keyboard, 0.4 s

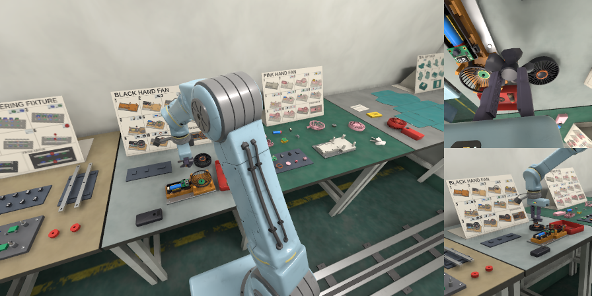R -151 488 504, 0 100 0, -32 0 95, 23. Base. Camera 584, 0 66 75, 100 0 0

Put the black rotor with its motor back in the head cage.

> d53 s50 x6
